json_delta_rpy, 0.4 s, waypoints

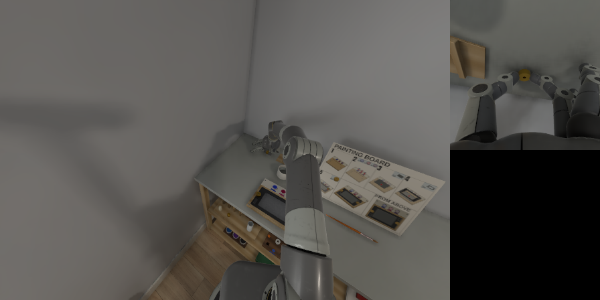R 887 -40 25, 35 -2 -94, 18 98 4, 20, tips 0 -24 175, 30 109 169, 0 19 177, -30 109 170. Base. Camera 22 166 807, 73 9 -68, 12 -99 0

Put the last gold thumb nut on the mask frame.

{"arm": {"position": {"x": -3.9, "y": 1.0, "z": 34.4}, "rotation": {"roll": 0.2, "pitch": 0.2, "yaw": -1.0}, "grip": 0.03, "thumb": {"thumb_x": 0.0, "thumb_y": 9.1, "thumb_z": -2.8}, "index": {"index_x": 0.0, "index_y": -12.2, "index_z": 6.8}, "middle": {"middle_x": 0.0, "middle_y": -12.9, "middle_z": -5.0}, "ring": {"ring_x": 0.0, "ring_y": -1.0, "ring_z": 0.4}}}
